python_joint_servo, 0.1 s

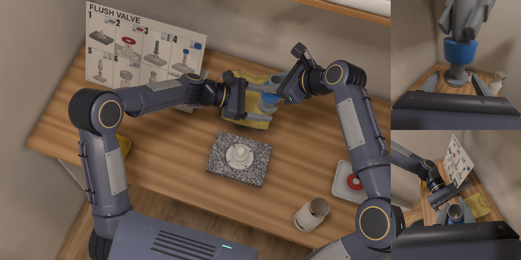R joints 4 31 29 72 3 63 122, 556 -26 395, 18 67 -72, 96 -26 0, 29. L joints 4 40 14 95 70 44 54, 553 -34 290, 25 -93 -26, -96 -26 0, 78. Torso joints 536. Camera -38 -40 1310, 40 15 -91, 34 -94 -1
right.servo_j([0.062, 0.537, 0.510, 1.250, 0.057, 1.095, 2.129])
right.gripper.move(0.029)
left.servo_j([0.065, 0.693, 0.242, 1.658, 1.220, 0.773, 0.950])
left.gripper.move(0.078)
torso.move(0.536)

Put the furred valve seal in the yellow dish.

right.gripper.move(0.000)
left.servo_j([0.064, 0.693, 0.242, 1.657, 1.219, 0.774, 0.952])
left.gripper.move(0.073)
